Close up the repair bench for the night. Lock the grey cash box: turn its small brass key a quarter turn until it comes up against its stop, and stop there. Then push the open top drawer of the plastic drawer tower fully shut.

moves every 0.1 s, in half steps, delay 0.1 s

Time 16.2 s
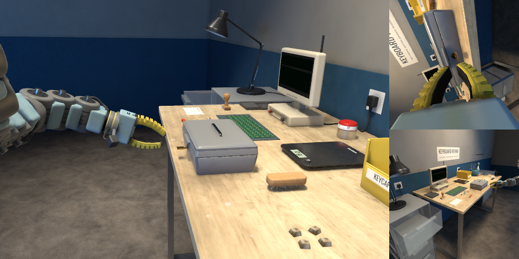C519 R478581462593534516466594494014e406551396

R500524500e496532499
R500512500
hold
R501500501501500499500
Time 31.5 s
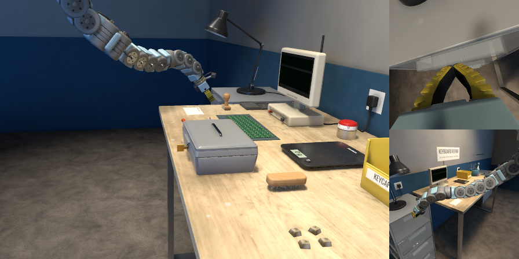C519 R523600694552581528523518404007e446545636

R422466489500502500540e401508512
R427466484499502499540
R430470487497500500537
R449482491
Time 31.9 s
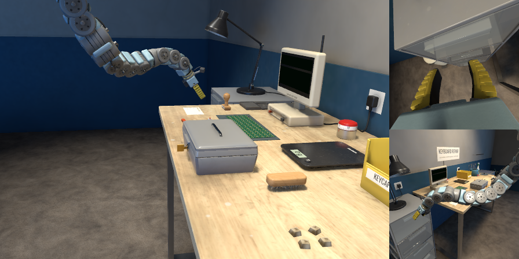C519 R506593691552580528523518404080e425546638

R482492495
hold
hold
hold
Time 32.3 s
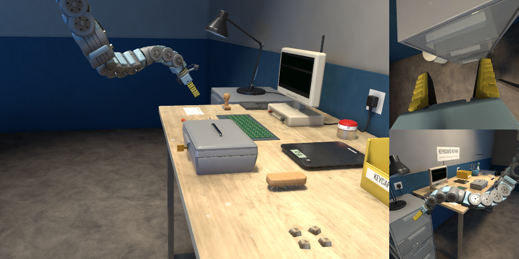C519 R502591690552581527523518404092e422546639

hold
hold
hold
hold
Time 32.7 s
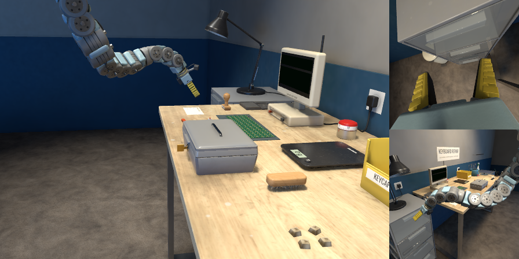C519 R502591691552581527523517404092e422546639

hold
hold
hold
hold
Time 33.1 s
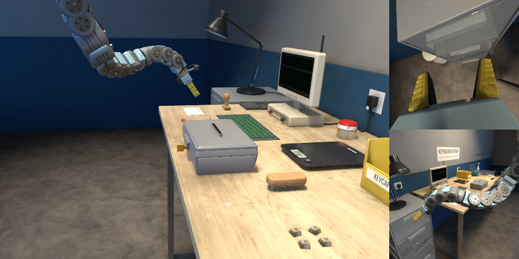C519 R502591690552581527523517404092e422546639

done
